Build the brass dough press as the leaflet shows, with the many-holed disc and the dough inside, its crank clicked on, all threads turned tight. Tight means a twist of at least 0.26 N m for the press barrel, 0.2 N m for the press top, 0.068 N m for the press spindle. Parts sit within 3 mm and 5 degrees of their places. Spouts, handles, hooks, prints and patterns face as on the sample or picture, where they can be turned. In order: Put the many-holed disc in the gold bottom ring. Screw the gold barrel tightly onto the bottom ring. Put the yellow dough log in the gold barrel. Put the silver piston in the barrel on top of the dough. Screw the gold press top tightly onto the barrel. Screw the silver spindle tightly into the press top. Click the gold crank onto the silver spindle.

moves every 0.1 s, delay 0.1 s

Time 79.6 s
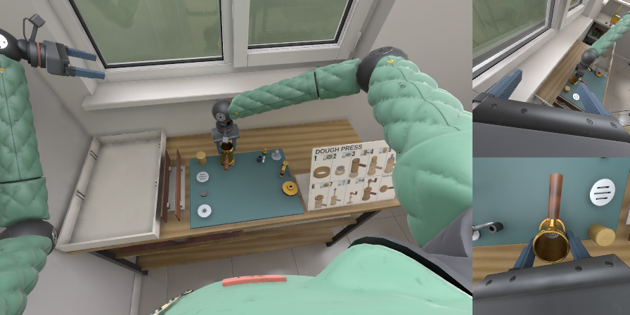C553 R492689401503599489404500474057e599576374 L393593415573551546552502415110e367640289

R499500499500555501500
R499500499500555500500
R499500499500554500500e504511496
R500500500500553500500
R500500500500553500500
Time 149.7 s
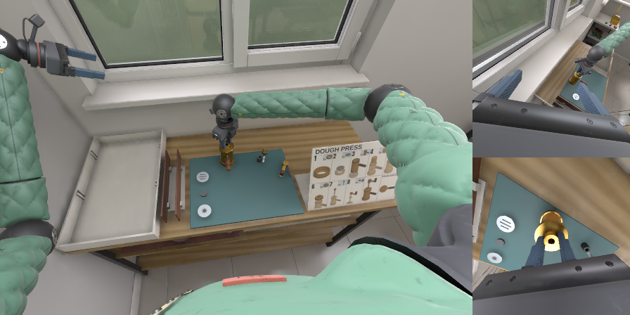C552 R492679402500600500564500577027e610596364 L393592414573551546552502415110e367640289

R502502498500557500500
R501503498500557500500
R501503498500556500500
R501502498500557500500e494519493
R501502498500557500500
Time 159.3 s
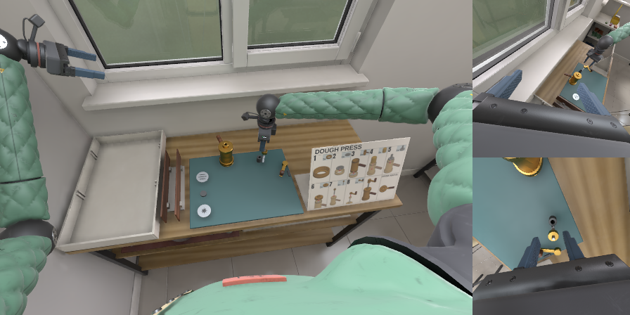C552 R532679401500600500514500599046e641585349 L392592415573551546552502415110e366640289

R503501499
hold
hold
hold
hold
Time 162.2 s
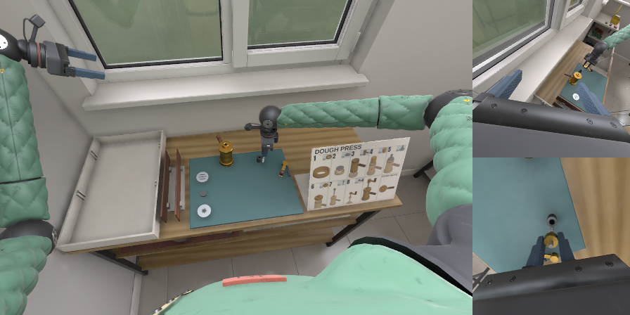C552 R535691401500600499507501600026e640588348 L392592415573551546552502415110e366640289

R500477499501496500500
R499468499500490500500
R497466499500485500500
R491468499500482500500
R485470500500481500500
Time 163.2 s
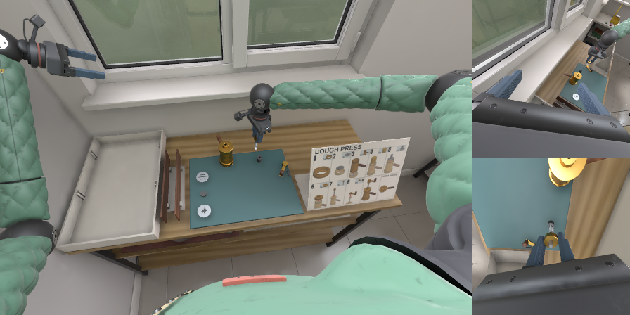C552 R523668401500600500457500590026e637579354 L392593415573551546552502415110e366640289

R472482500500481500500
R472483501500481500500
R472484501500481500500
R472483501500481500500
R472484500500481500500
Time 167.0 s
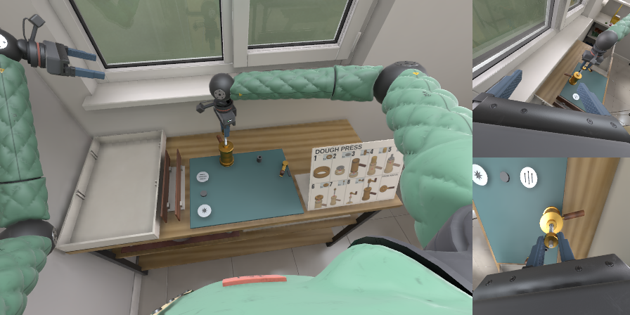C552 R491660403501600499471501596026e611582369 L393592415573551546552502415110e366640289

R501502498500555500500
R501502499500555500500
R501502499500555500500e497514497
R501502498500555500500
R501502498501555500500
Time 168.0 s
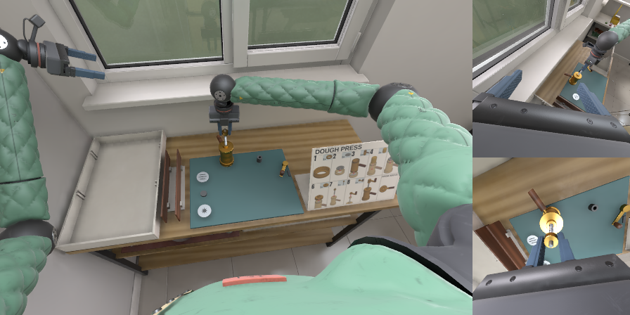C552 R491660402499600500600501492026e612594364 L393592415573551546552502415110e367640289

R500502499500556500500
R501502499500555500500
R501502499500555500500
R501502499500555500500e492517496
R501502499500551500500
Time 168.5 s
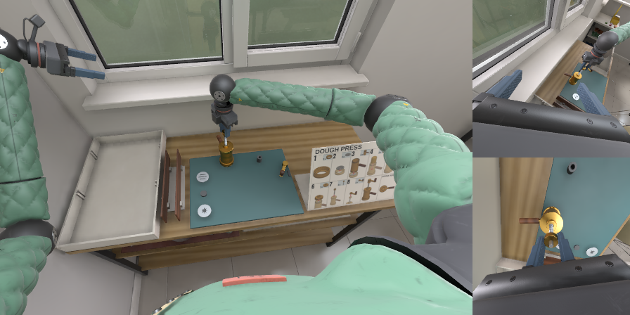C552 R491661403500600501550501413026e611602361 L393592415573551546552502415110e367640289

R501502499500533500500
R501502499500514500500
hold
hold
R501502499500500500515
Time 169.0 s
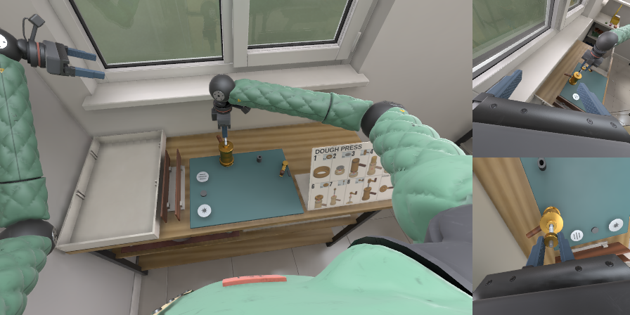C552 R491660403500600501504501400026e610606360 L393592415573551546552502415110e366640289

hold
hold
hold
R501498499501497500500
R501497498500478500500
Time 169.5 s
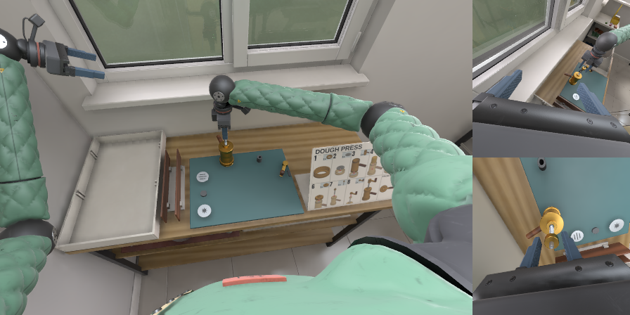C553 R491661403500600501504501400041e610606359 L393592414573551546552502415110e367640289

R501496498500456500500
R500496499500445500500
R500497500500442500500e497483509
R500498500500443500500
R501498499500443500500
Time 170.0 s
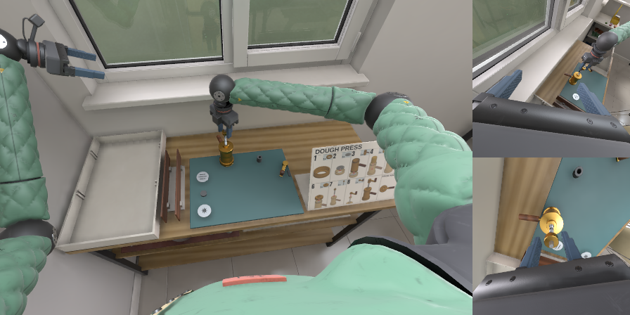C552 R491661403500600501569501427041e611600362 L393592414573551546552502415110e366640289

R501499498500443500500
R501499498500443500500
R500498499500443500500e494486508
R501498499500443500500
R501498499500443500500
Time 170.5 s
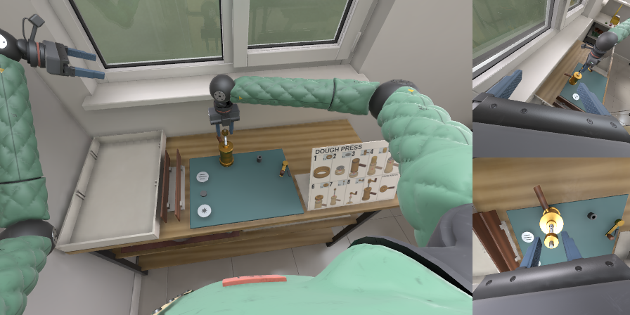C552 R491661402500600500595500532041e612592365 L393592414573551546552502415110e366640289

R501499499500443500500
R501498499500443500500
R501498499500443500500e492487507
R500498499500443500500
R501499499500442500500
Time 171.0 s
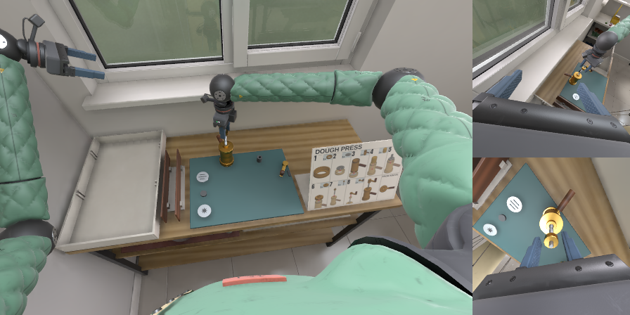C553 R491661402500600500523500597041e611585367 L393592414573551546552502415110e366640289

R501499499500442500500
R501498499500443500500
R500498499500443500500
R500499499500442500500
R501499499500442500500e491490506
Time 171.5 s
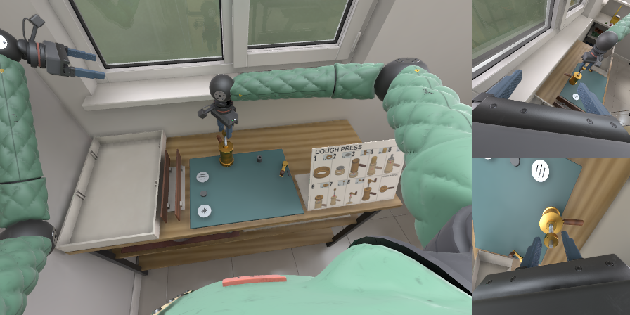C553 R491661402500600500435500576041e611580369 L393592414573551546552502415110e366640289

R501498499500442500500
R501498499500443500500
R500499498500443500500
R500498499500443500500
R501498499500443500500
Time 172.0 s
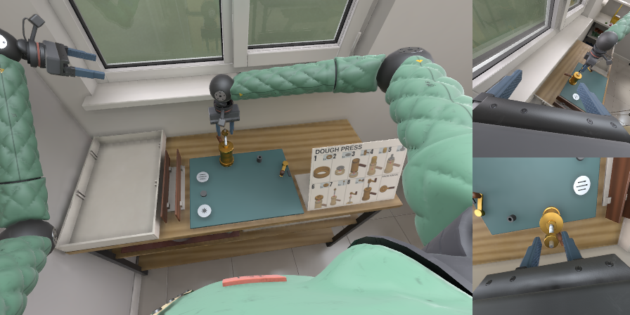C553 R491661402500600500404500473041e610574371 L393592414573551546552502415110e366640289

R501498499500446500500e491491505
R501499499500452500500
R500499499500467500500
R500499498500482500500
R500498499500493500500
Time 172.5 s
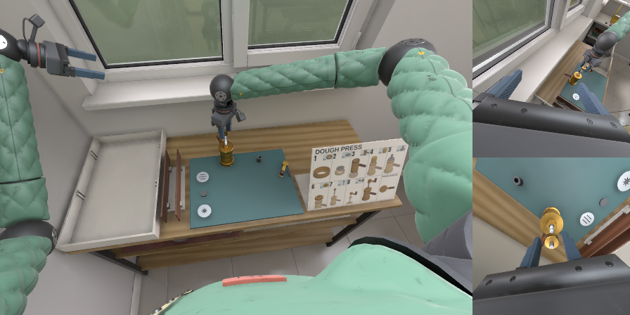C553 R491661402500600500451500413041e609569372 L393592414573551546552502415110e367640289

hold
hold
R501498498500501500460
hold
R501499499
hold
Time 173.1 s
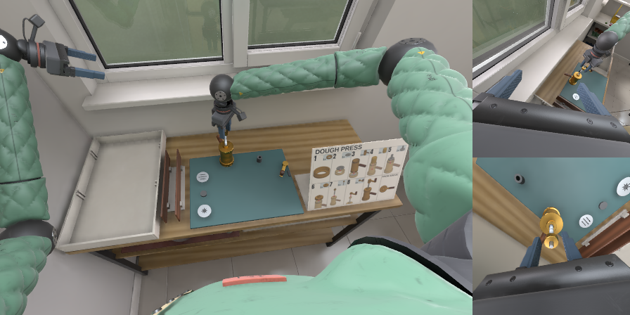C553 R491661402500600500454500411041e609569372 L393592414573551546552502415110e367640289

hold
hold
R500499499500503500500
R500500499500523500500
R500501499500544500500
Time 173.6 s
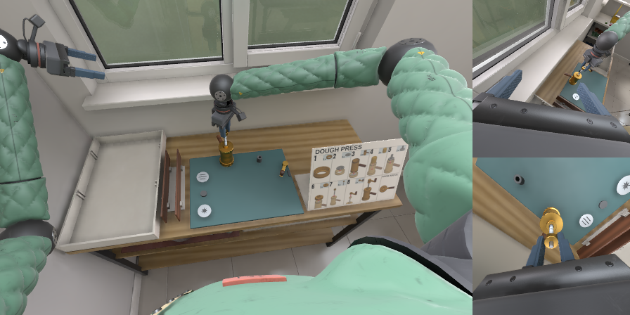C552 R491661402500600500450500414026e609569372 L393592414573551546552502415110e366640289

R501502499500556500500
R501502499501558500500
R501503499501559500500e496513499
R501503500500559500500
R501503500500558500500
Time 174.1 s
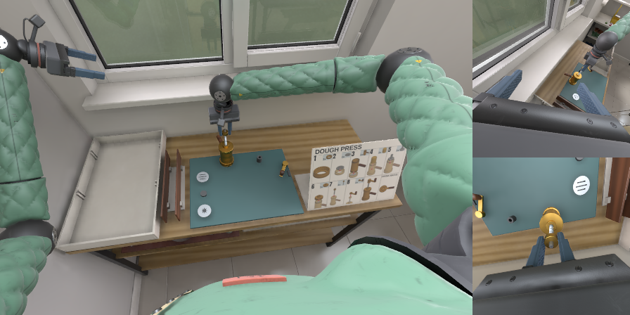C552 R491661403500600500400500495026e610574371 L393592415573551546552502415110e366640289

R501503499501559500500
R501503499501559500500
R502503499500559500500e497514498
R502503500500560500500
R502503499500560500500
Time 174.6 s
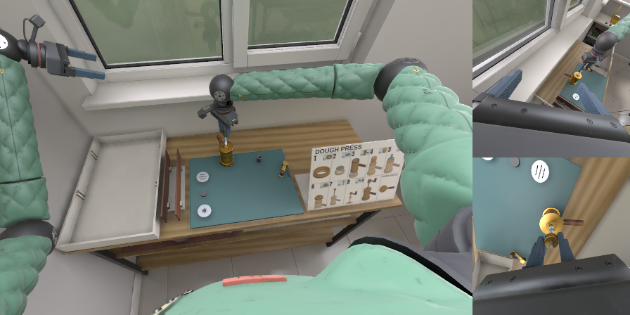C552 R491661403500600500445500583026e610580369 L393592415573551546552502415110e367640289

R502503499500559500500
R502503499500560500500
R502503499500560500500
R502503499500559500500e496515497
R502503499500559500500
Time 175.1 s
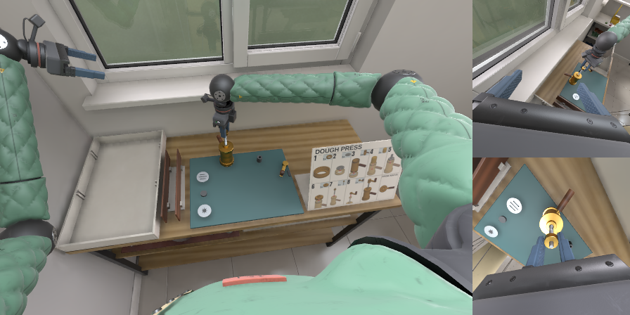C552 R491661403500600500535500594026e611586367 L393592415573551546552502415110e367640289

R502503499500559500500
R502503498500559500500
R501503498500560500500
R501503498500560500500e494517496
R501503498500559500500
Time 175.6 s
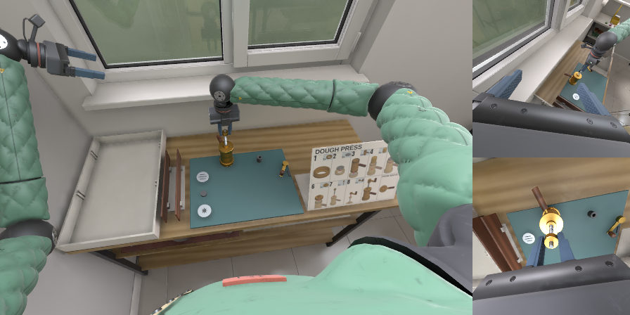C552 R491661403500600500600500506026e611593365 L393592415573551546552502415110e367640289

R501503498500558500500
R501503498500559500500
R501503498500560500500
R501502498500559500500e493518495
R501502499500558500500
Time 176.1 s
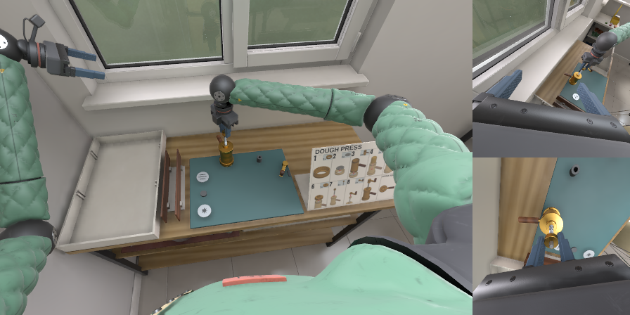C552 R491661403500600500556500417026e611602361 L393592415573551546552502415110e366640289

R501501499500556500500
R501501499500537500500
hold
hold
hold
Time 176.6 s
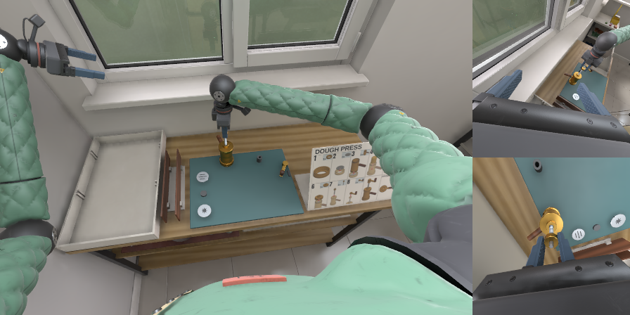C552 R491661403500600500496500400026e610607359 L393592415573551546552502415110e366640289

R500501499500500500515
hold
hold
R501499499
R501497499500488501500
R501496498500466501500
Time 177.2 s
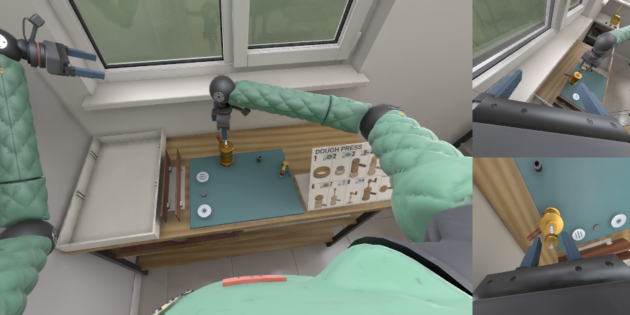C553 R491662402500600500496500400041e610608359 L393592414573551546552502415110e367640289

R501496499500448500500e497483510
R501498499500443500500e497482510
R501499500500442500500
R500499499500442500500
R500499499500441500500
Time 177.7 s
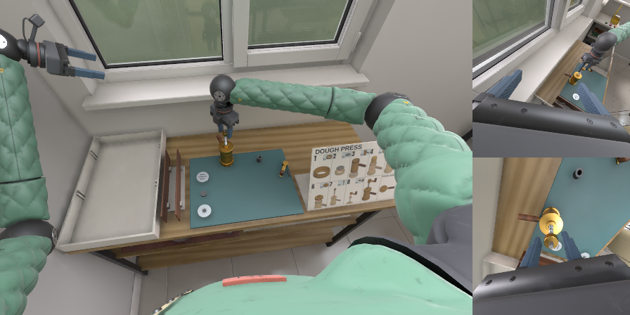C552 R491661403500600500578500438041e611600362 L393592414573551546552502415110e366640289

R501498498500442500500
R501498498500441500500e496485508
R501498499500441501500
R500499499500442501500
R501499499500442500500
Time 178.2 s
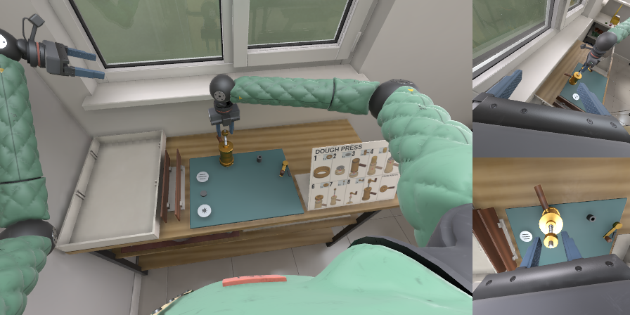C552 R491661402500600500593500536041e612592365 L393592414573551546552502415110e366640289

R500498499500442500500
R501498499500442500500e493487507
R501499499500442500500
R501498499500442500500
R501499498500443500500
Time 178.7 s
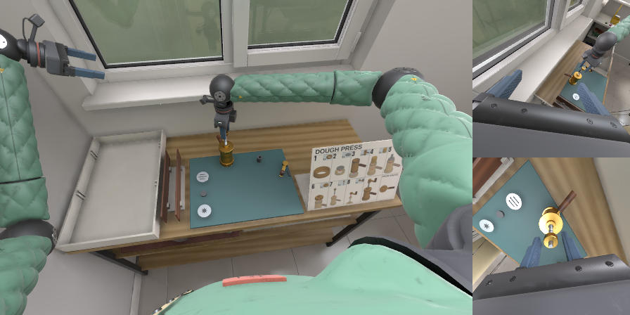C553 R491661402500600500515500599041e611585367 L393592414573551546552502415110e366640289

R500498499500443500500
R500499499500443500500e493489506
R500498499500441500500
R501498499500441500500
R501499499499441500500
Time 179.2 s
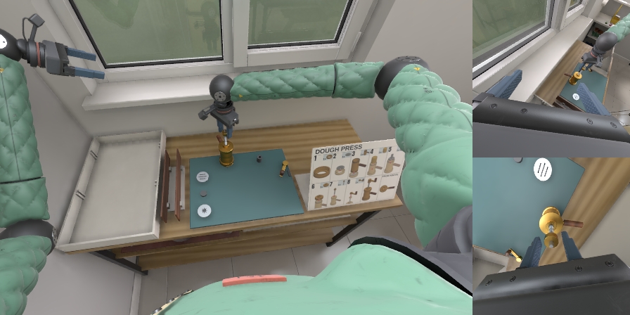C553 R491661402500600500423500564041e611579369 L393592414573551546552502415110e366640289

R501498499500443500500
R500499499500441500500
R500498499500442500500e491492505
R500498499500441500500
R501498499500444500500
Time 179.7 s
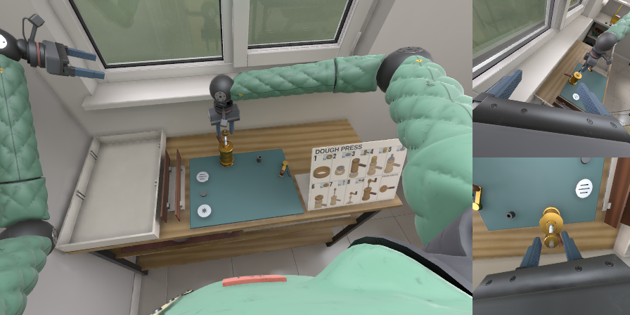C553 R491661402500600500406500465041e610574371 L393592414573551546552502415110e366640289

R501499499500447500500
R501499499500458500500
R500499498500475500500e491497504
R500499498500488500500
R500498499
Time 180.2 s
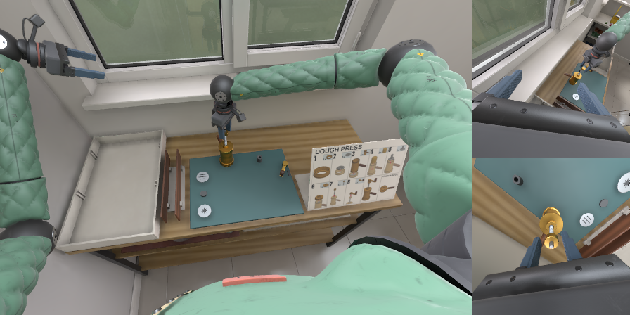C553 R491661402500600500452500412041e609570372 L393592414573551546552502415110e366640289

hold
hold
R501499499500500500460
hold
hold
hold
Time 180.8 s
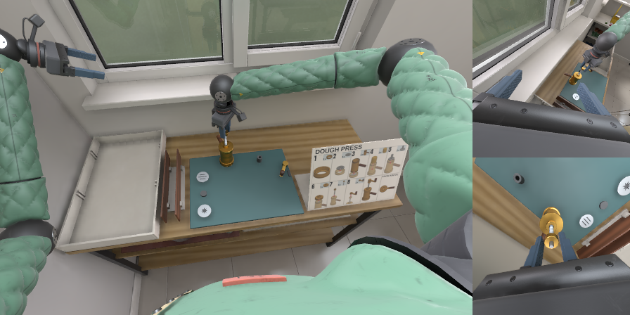C553 R491661402500600500453500412026e609569372 L393592414573551546552502415110e366640289

hold
hold
R501499499500513500500
R501500499500535500500
R501500499500551500500
R501501499500556500500
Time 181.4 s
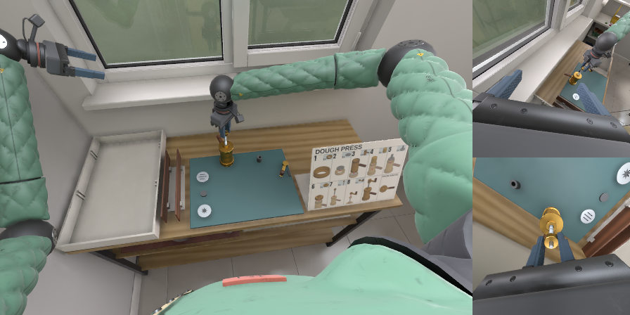C552 R491661402500600500434500424025e609571372 L393592414573551546552502415110e367640289

R501502499500558500500
R501502499500560500500e495514499
R501502499500559500500
R501502499500558500500
R501502499500558500500
